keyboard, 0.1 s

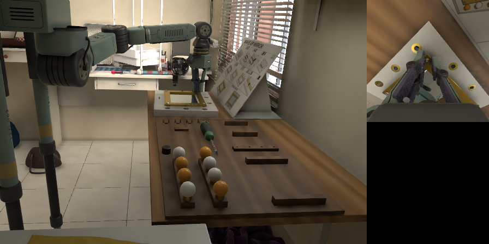R 82 311 1349, 1 100 0, 78 -1 -63, 13. Base. Camera 366, 2 33 94, 100 -5 0

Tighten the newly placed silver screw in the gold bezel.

> w1 q13
